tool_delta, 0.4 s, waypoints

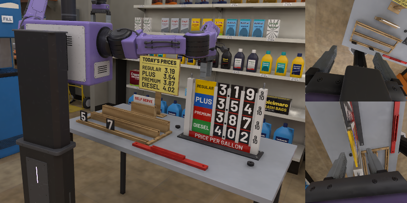R 271 208 1327, 0 100 0, -58 0 -82, 50. L -312 -5 1688, 0 100 0, 91 0 -42, 94. Base. Camera 558, 1 26 97, 100 -4 0

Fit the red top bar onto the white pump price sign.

R502592502500500500500 L499500500 B500500500
